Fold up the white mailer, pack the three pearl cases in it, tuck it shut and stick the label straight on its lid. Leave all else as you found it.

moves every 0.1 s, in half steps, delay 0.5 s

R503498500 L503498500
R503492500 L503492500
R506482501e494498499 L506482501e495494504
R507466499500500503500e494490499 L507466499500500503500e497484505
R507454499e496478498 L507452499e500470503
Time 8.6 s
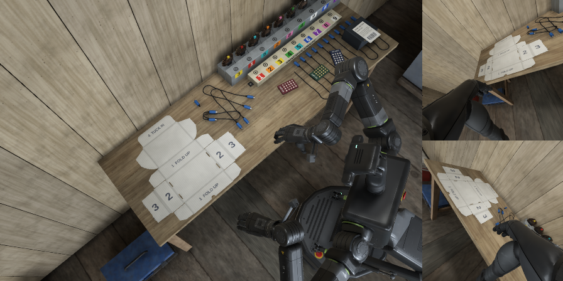C567 R549822377500600500410500543096t515488623i521606624m504606625r487607622l472604602e607783437 L513823300500600500590500457096t515512623i521394624m504394625r487393622l472396602e543813221

R507444499501500502500e501466494 L507442499e503458503
R504436499e504458492 L506434501501500502500e502452506
R503434500e508456491 L503432500e502450509
R501446502e509460492 L501446502e502456506
R501454502e509464495 L501452502e504458505
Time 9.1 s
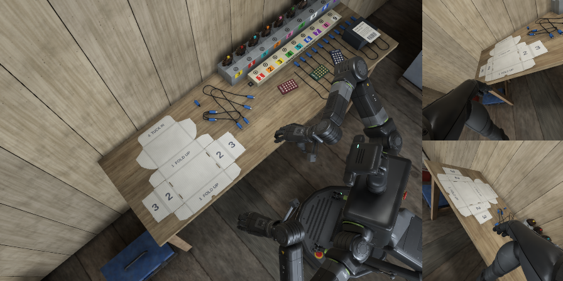C567 R549819377500600500410500543096t515488623i521606624m504606625r487607622l472604602e607783437 L513820300500600500590500457096t515512623i521394624m504394625r487393622l472396602e542812222

R501458502e509464495 L501458502e505460503
R503456500e509462495 L501454502e505460503
R503454500e511460494 L503454500e507458502
R503458500e509462495 L503458500e505460503
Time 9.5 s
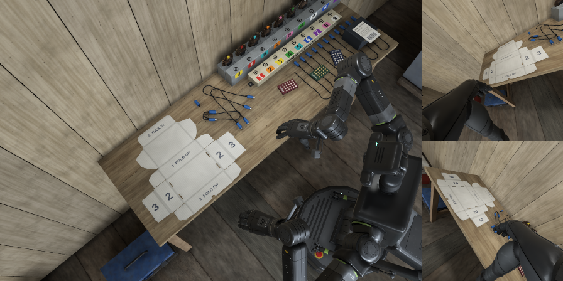C567 R550807376499600501410499543096t515488623i521606624m504606625r487607622l472604602e608775435 L514808300499600501590502457096t515512623i521394624m504394625r487393622l472396602e543803223

R501458502e509462495 L501458502e505460503
R501456502e509462495 L501454502e504460505
R501458502e507464497 L503458503500500500500e504462505
R503458503e507464497 L503458503e504462505
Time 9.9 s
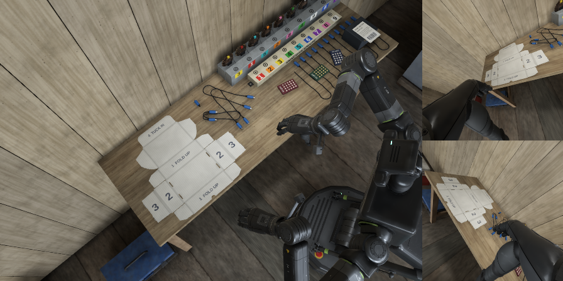C567 R550799376499600501410499543096t515488623i521606624m504606625r487607622l472604602e610768434 L514800300499600501590501457096t515512623i521394624m504394625r487393622l472396602e544796224

R503456503e507460497 L501456502499500498500e502462506
R500452503e506458495 L501450502e502458509
R500450503e506458495 L501450502e500460510
R500456503499500498500e503462495 L500456503e501466507
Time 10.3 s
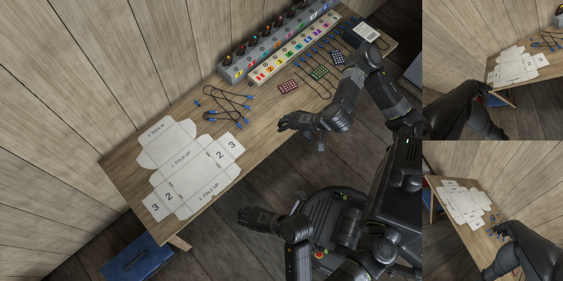C567 R550791376499600501410499543096t515488623i521606624m504606625r487607622l472604602e611760433 L513792300499600501590501457096t515512623i521394624m504394625r487393622l472396602e545788224

R501466502e503468497 L500466503e502472506
R501480502e500480500 L501478504e499484506
Le498498504
hold
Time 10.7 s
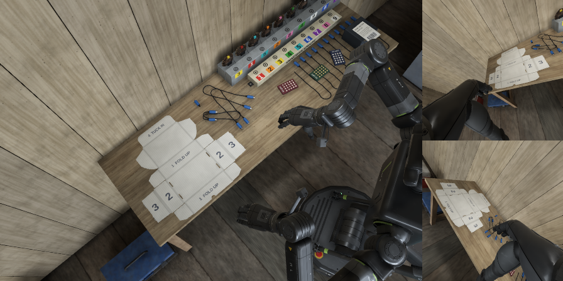C567 R550783377499600501410499543096t515488623i521606624m504606625r487607622l472604602e613753432 L513784300500600500590500457096t515512623i521394624m504394625r487393622l472396602e545781226

L503498500
hold
hold
R504496502
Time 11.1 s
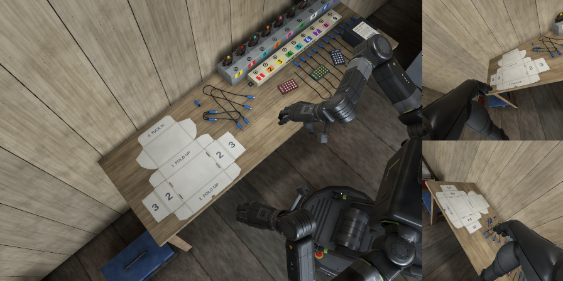C567 R549776377500600500410500543096t515488623i521606624m504606625r487607622l472604602e613747431 L513778300500600500590500457096t515512623i521394624m504394625r487393622l472396602e545775227

B502502499
B506507498
B512514497
B518521495
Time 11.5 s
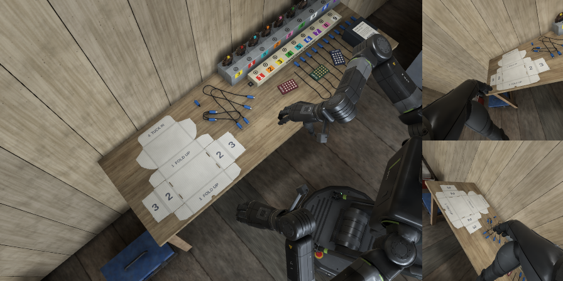C567 R549777377500600500410500543096t515488623i521606624m504606625r487607622l472604602e613747431 L513778300500600500590500457096t515512623i521394624m504394625r487393622l472396602e545776227

B523528493
B528534491
B532539491
B536542490
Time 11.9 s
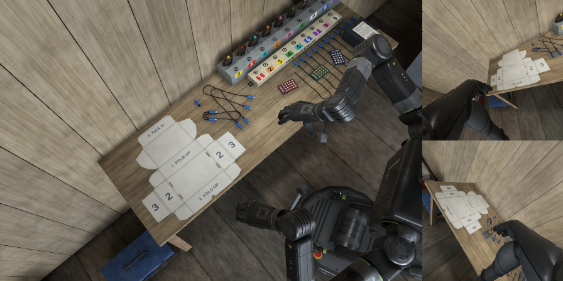C567 R548776377500600500410500544096t515488623i521606624m504606625r487607622l472604602e612747431 L512777300499600500590501456096t515512623i521394624m504394625r487393622l472396602e544776227

B540547488
B543550487
L498498501499500498500 B546553486
B548556486
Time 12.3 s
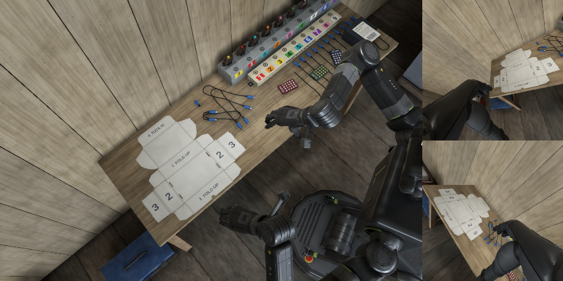C567 R535776372500600500411500546096t515488623i521606624m504606625r487607622l472604602e602747426 L497778296500600500589501455096t515512623i521394624m504394625r487393622l472396602e529776223

B549557486
B549557486
B549557485
B548556486
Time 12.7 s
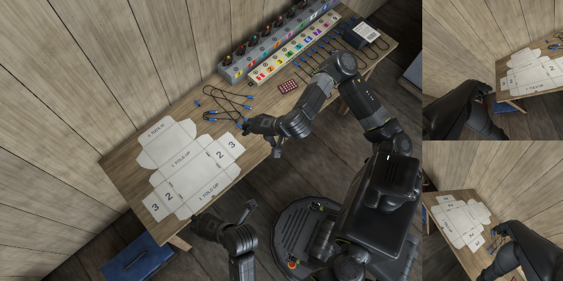C567 R513776365500600500413500548096t515488623i521606624m504606625r487607622l472604602e583747417 L473778291500600500588500452096t515512623i521394624m504394625r487393622l472396602e504776217

B546554486
B544552487
B541548488
B538545489
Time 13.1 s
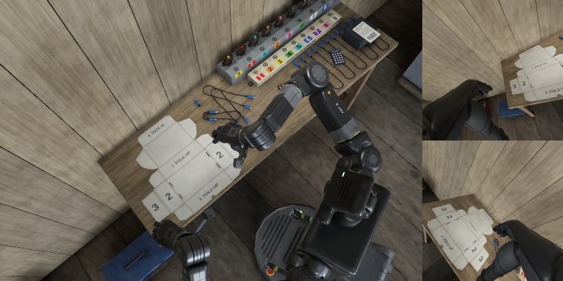C567 R486776358500600500415500552096t515488623i521606624m504606625r487607622l472604602e558747408 L443778286500600500585500448096t515512623i521394624m504394625r487393622l472396602e472776211

B534540490
B529535491
B524528493
B519522494
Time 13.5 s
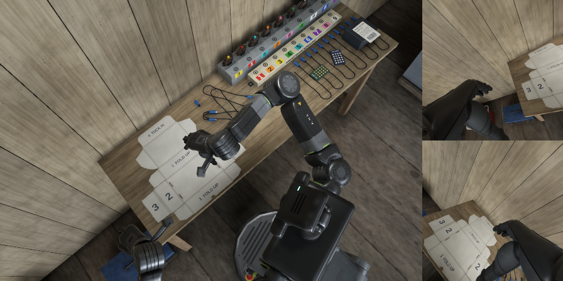C567 R461777353500600500417500555096t515488623i521606624m504606625r487607622l472604602e536747399 L415778282501600500583499445096t515512623i521394624m504394625r487393622l472396602e440776206

B515517496
B509510497
hold
hold
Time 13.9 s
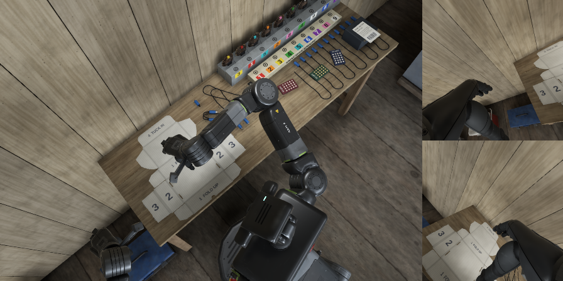C567 R443777349500600500418500558096t515488623i521606624m504606625r487607622l472604602e518747393 L395778280501600500582499443096t515512623i521394624m504394625r487393622l472396602e417776203

hold
hold
hold
L497500500
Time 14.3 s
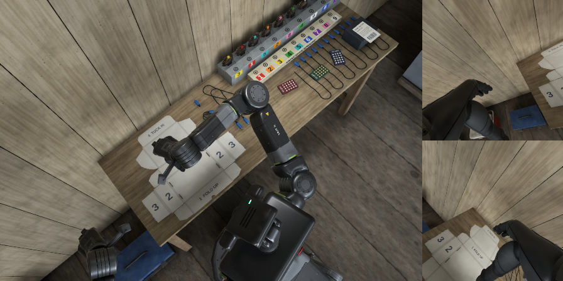C567 R436776349500600500419500558096t515488623i521606624m504606625r487607622l472604602e510747391 L387778280500600500581499442096t515512623i521394624m504394625r487393622l472396602e406776202

Lm500503500
Li498500500m500520498r500513502l500503502
R507496502 Li496500500m500547483r500546492l502524507
L506496501i495500500m502555459r502561468l506556494
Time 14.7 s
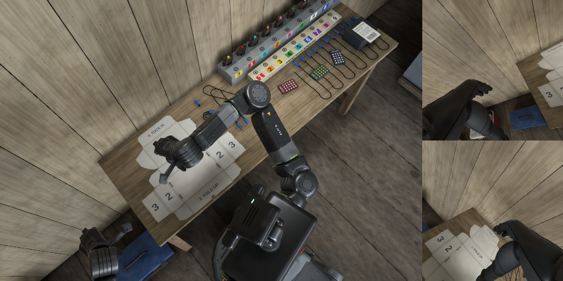C567 R437776349500600500419500558096t515488623i521606624m504606625r487607622l472604602e510747391 L388777280500600500581500441096t515512623i521394624m504394625r487393622l472396602e406776202

Lm502539454r503549450l507560465
Li498500500m502515468r502520455l504537454
Lr501504476l501509465
Lm500500496
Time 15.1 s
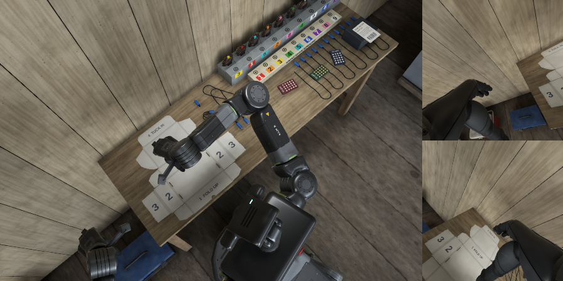C567 R437776349500600500419500558096t515488623i521606624m504606625r487607622l472604602e509747391 L388778280500600500581499442096t515512623i520394624m504408624r487402623l472398604e406776202

Lr500500498
Rm500497500 Lr500500498l501500498
Ri498500500m500480498r500487501l500497502
Ri496500500m501453483r500460494l502476507
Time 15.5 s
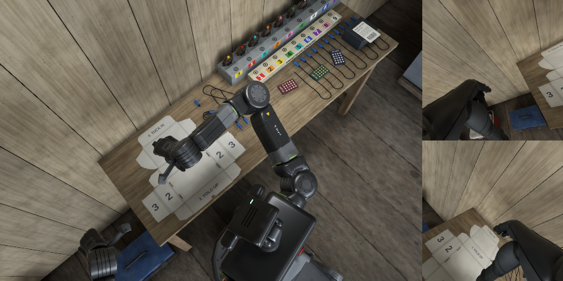C567 R437776349500600500419500558096t515488623i521606624m504606625r487607622l472604602e510747391 L388778280500600500581500442071t515512623i516395624m506456576r490460571l478462568e406776202

Ri495500500m502445459r502439468l506444494
Rm502461454r503450451l507440465
Ri498500500m501485468r502476457l504463454
Rr501495479l501492467
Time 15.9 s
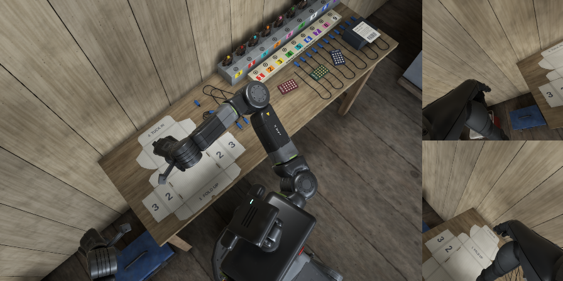C567 R437776349500600500419500558096t515488623i521606624m504604625r487606622l472604602e510747391 L388778280500600500581500442072t515512623i515394624m506456574r490460566l478461560e406776202

Rm500500496l500501486
Rr500500495l501501494
R504500499r500501495
R505502496497498500500r500500498
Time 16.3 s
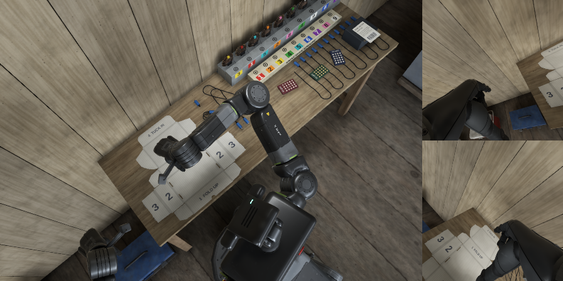C567 R437776349500600500419500558071t515488623i516604624m506545582r490541583l478540584e510747391 L388778280500600500581500442072t515512623i515394624m506456574r490460566l479461560e406776202

R505508491490498498500r500500499
R507512484483496495500r500500499
R511518476477494493500
R514520466471492493500e504520512
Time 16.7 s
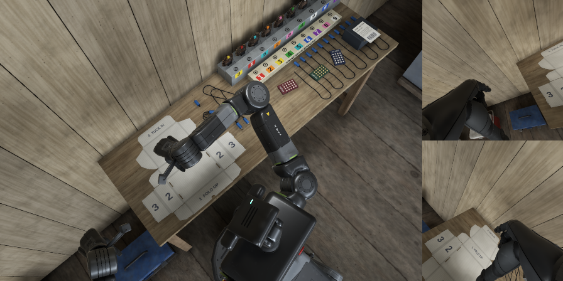C567 R437776349500600500419500558072t515488623i515605624m506544574r490539569l479539560e510747391 L388778280500600500581500442072t515512623i515394624m506456574r490460566l479461560e406776202

R519522457462490492500e507526515
R523520448456490489500e508530517
R526518440449490487500e507538518
R528512436442490485500e507542518
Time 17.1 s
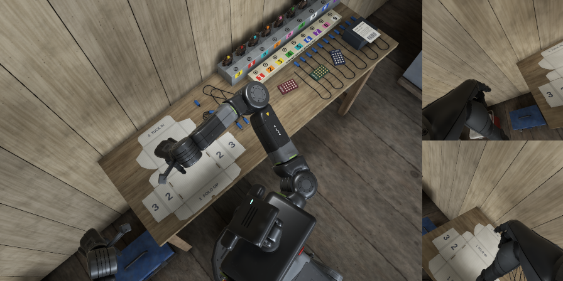C567 R437778346502600493418506557072t515488623i515606624m506544574r490540567l479539559e509749392 L388778280500600500581500442072t515512623i515394624m506456574r490460566l479461560e406776202

R533504432436492485500e511546520
R539490430429494482500e515550522
R542476431422496480500e518556522
R540458435417498480500e520562522
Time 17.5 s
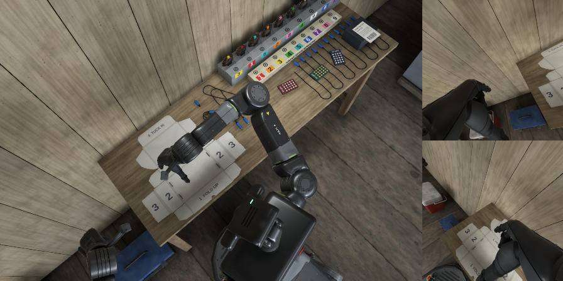C567 R441782337509595470416524548072t515488623i515606624m506544574r490540566l479539559e510753394 L388778280500600500581500442072t515512623i515394624m506456574r490460566l479461560e406776202

R539442443412500476500e526564523
R536424458407504474500e529564520
R530408476404506470500e533566519
R522398498401510467500e537568517
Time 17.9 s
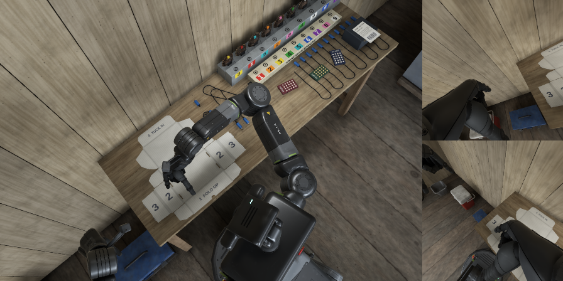C567 R447782322520573435417549529072t515488623i515606624m506544574r490540566l479539559e512761398 L388778280500600500581500442072t515512623i515394624m506456574r490460566l479461560e406776202

R512392521399512463500e536570512
R500390548398516459500e542570510
R487396577397518455500e545568508
R476406604397520449500e552564507
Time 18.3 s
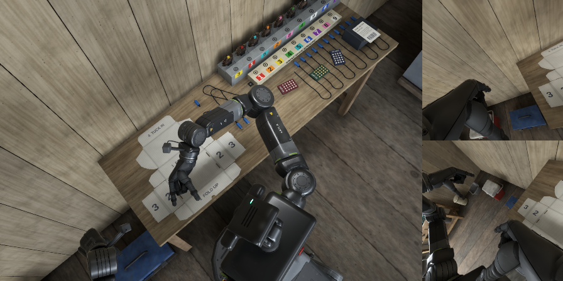C567 R454769311527523406426568495072t515488623i515606624m506544574r490540566l479539559e516772401 L388778280500600500581500442072t515512623i515394624m506456574r490460566l479461560e406776202

R465426626398520446500e552564504
R457450645400520442500e554560500
R453480658401520438500e557558498
R451510665402520435500e563552495
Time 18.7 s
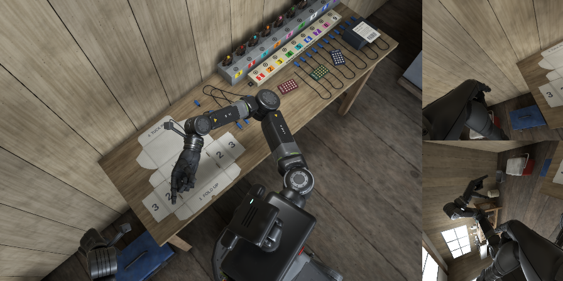C567 R454746316516456412441568456072t515488623i515606624m506544574r490540566l479539559e523785404 L388777280500600500581500442072t515512623i515394624m506456574r490460566l479461560e406776202

R454540666405518433500e565548494
R459570656409516432500e562542491
R465598648411514431500e564538490
R471624633414512428500
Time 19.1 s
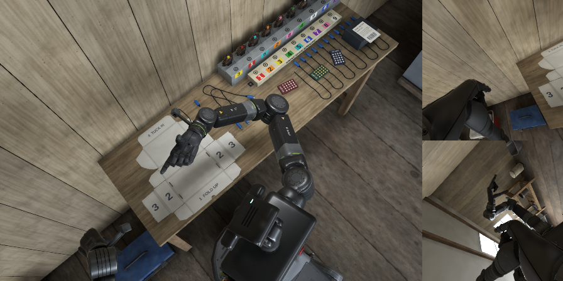C567 R446732341483412456454546424072t515488623i515606624m506544574r490540566l479539559e532796405 L388777280500600500581500442072t515512623i515394624m506456574r490460566l479461560e406776202

R481648620413510424500
R496666603416510421500e562516488
R512680588419510419500e561508490
R530688569425508416500e559500491
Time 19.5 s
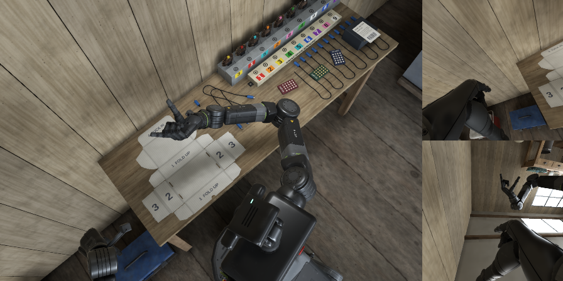C567 R436741374442419514458515411072t515488623i515606624m506544574r490540566l479539559e544804404 L388778280500600500581500442072t515512623i515394624m506456574r490460566l479461560e406776202

R549688548426506418500e557496490
R567676526430506420500e552490491
R582660506433504423500e549486491
R591638489437502428500e545482492
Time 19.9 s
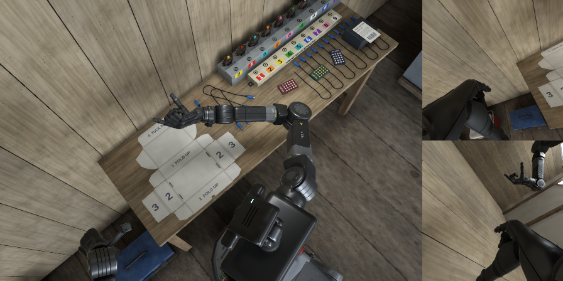C567 R432771397417474550452487413072t515488623i515606624m506544574r490540566l479539559e556808402 L388777280500600500581500442072t515512623i515394624m506456574r490460566l479461560e406776202

R595614478440500435500e541480493
R595594468444500440500e536480494
R591572463450498448500e532482495
R587554461457496453500e525482496
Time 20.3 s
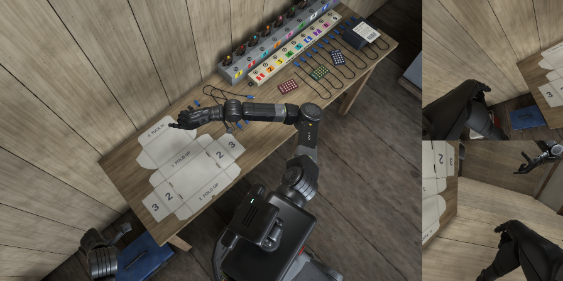C567 R442808406424542549439477425072t515488623i515606624m506544574r490540566l479539559e567807400 L388777280500600500581500442072t515512623i515394624m506456574r490460566l479461560e406776202

R580540462461496457500
R569526465466496464500
R560516470469496471500
R548510474476496476500
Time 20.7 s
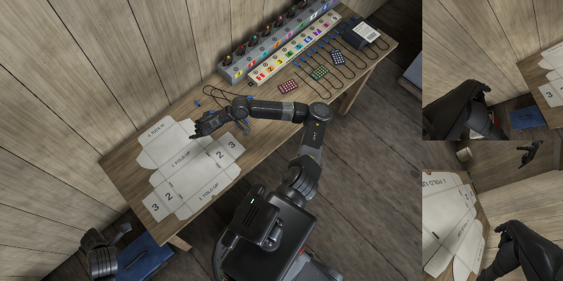C567 R460831400450583525429477434072t515488623i515606624m506544574r490540566l479539559e575804399 L388777280500600500581500442072t515512623i515394624m506456574r490460566l479461560e406776202

R538506480479496481500
R526502484486498486500
R517500492
R507498497497500497500
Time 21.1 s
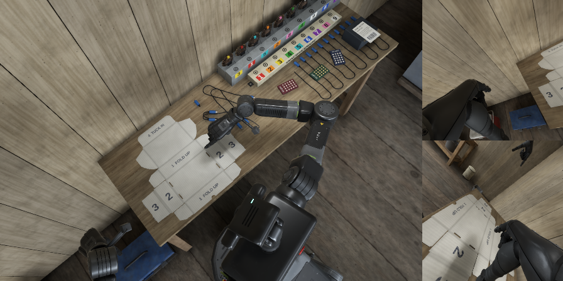C567 R475839392473596501425480437072t515488623i515606624m506544574r490540566l479539559e580800398 L388777280500600500581500442072t515512623i515394624m506456574r490460566l479461560e406776202

hold
hold
hold
R505506493t500505501i500495501 L520528528500520500500
